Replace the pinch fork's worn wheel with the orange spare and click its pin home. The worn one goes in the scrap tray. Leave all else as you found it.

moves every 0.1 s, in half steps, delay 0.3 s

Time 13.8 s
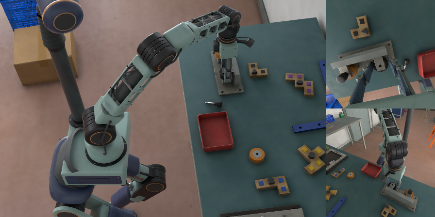C552 R530887587500600500511500401052e473792526

R500500500500500500490
hold
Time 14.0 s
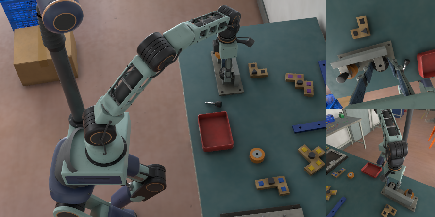C552 R530887587500600500511500401051e473792526

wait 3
R479500499
R455500496
R438498494
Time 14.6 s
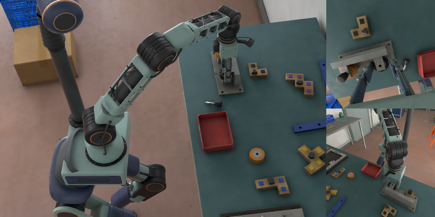C552 R530887587500600500511500401051e473792526

R438498490
R454500468
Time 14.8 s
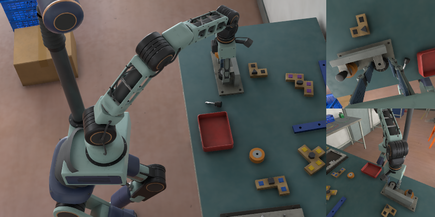C552 R527887587500600500511500401051e472791526

R471500440
R489500415
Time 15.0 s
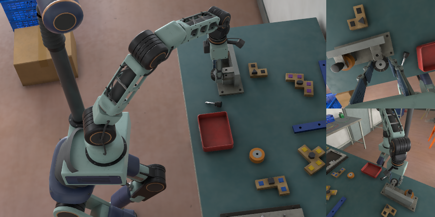C552 R520887586500600500511500401051e467787525

R501502398
R509504393
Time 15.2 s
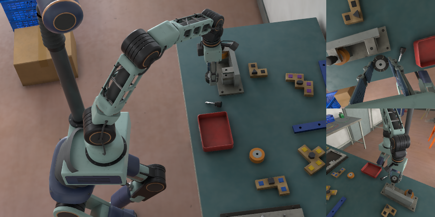C552 R515888582500600500511500401051e463784523

R510504391
R510502391
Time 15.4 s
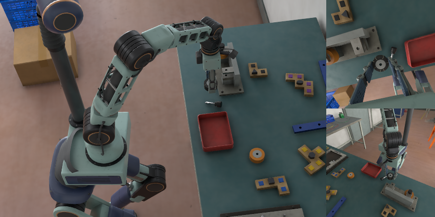C552 R515888572500600500511500401051e458781519

R509502393e473490469
R509502399
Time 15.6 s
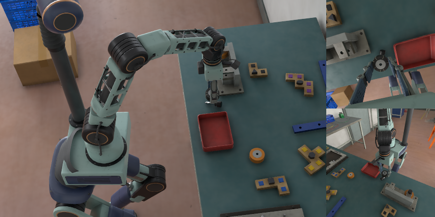C552 R516888560500600500511500401051e454779515

R507504411
R504502437
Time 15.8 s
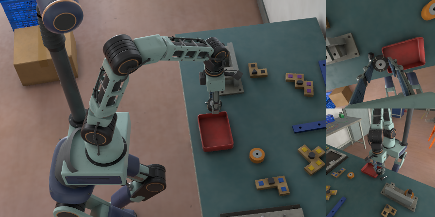C552 R517889548500600500511500401051e450778512

R501500462
R501500485
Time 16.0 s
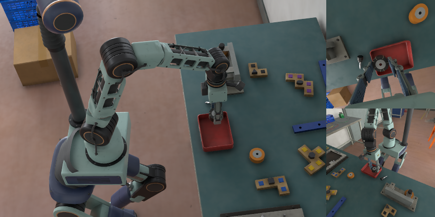C552 R518889537500600500511500401051e448777508

R501500496
hold
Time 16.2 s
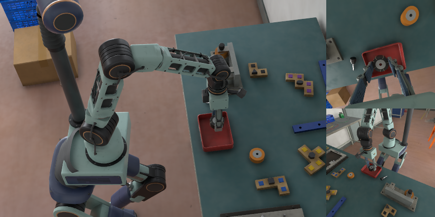C552 R518889531500600500511500401051e446777507

hold
hold
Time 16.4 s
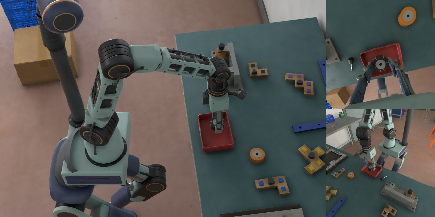C552 R518889530500600500511500401051e446776507

R500514500
R500530500
R500538500503502499500
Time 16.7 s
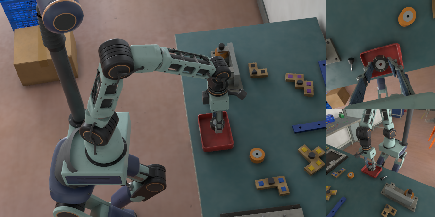C552 R519889530500600500511500401051e446777507

R500538500
R500530500
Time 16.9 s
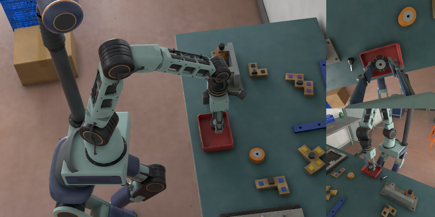C552 R518890530500600500511500401051e447777507

R500518500
hold
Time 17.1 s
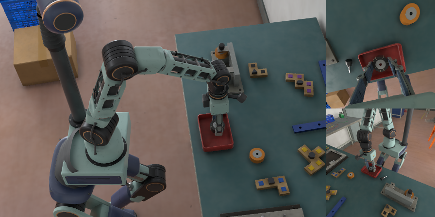C552 R519894530500600500510500401051e449777506

R499500502500500500511
hold
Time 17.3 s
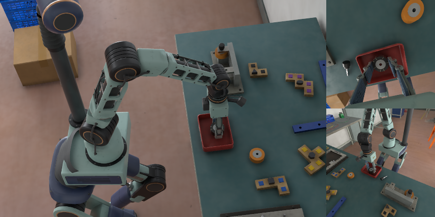C552 R519898530500600501510501400051e451778506

R500500500
hold
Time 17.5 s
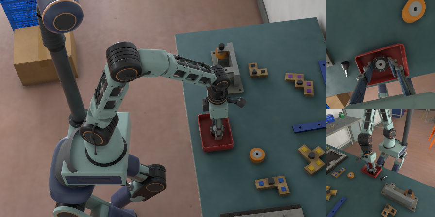C552 R519899530500600501510501400051e451778506

hold
hold
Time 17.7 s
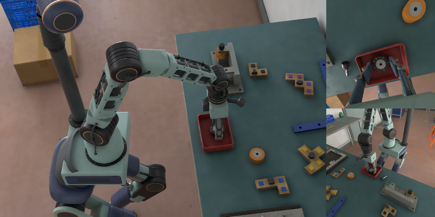C552 R519899530500600501510501400062e451778506

R500476500
R505452498500500500503
R524444481
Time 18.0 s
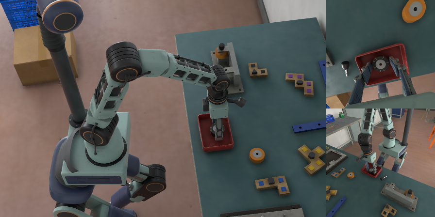C552 R519899530500600501510501400062e451778506

R549452460500500500503
R567474444
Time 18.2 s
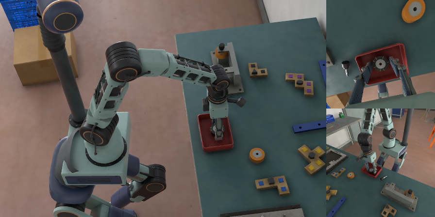C552 R519897530500600501510501400062e450778506

R577494436499500502504
R582504432497498501500
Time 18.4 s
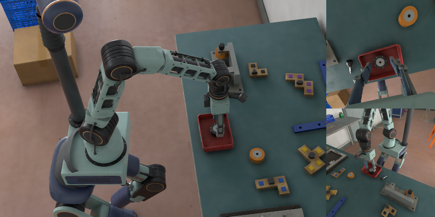C552 R521891529501600501510501400065e448777506

R582506432498498499503
R574506438
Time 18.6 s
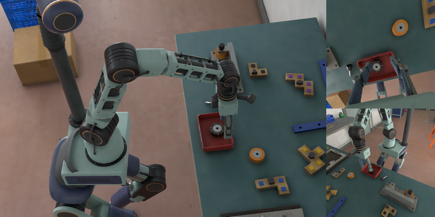C552 R528887523500600501510501400067e451779504

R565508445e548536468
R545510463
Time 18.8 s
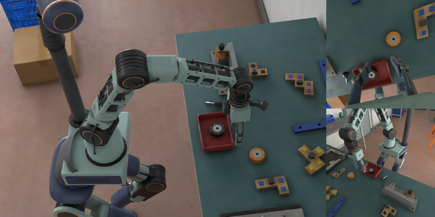C552 R537887516499600500510501401071e459782500

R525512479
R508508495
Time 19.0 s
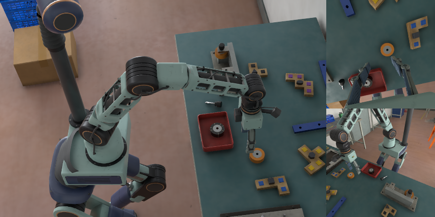C552 R545888509499600501511501401075e465786497

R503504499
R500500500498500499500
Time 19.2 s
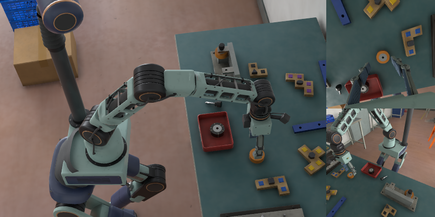C552 R551889504499600501511501401075e469790494

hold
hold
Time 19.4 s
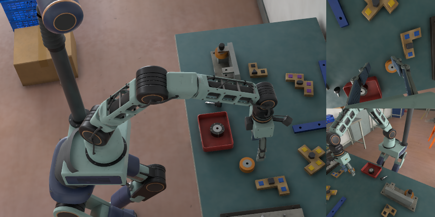C552 R552890503500600500511501401075e470791493

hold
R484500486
